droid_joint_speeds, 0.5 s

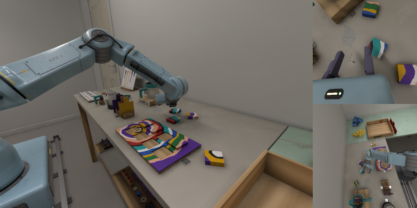R joints -16 64 -45 85 78 93 26, 730 38 66, 44 68 -59, 84 -54 0, 53. Torso joints 483. Camera 252 -495 302, 56 77 -32, 79 -60 -6

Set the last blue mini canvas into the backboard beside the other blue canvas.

[-0.26, 0.27, -0.25, -0.54, 0.62, -0.81, 1.21, 0.26, 0.001]
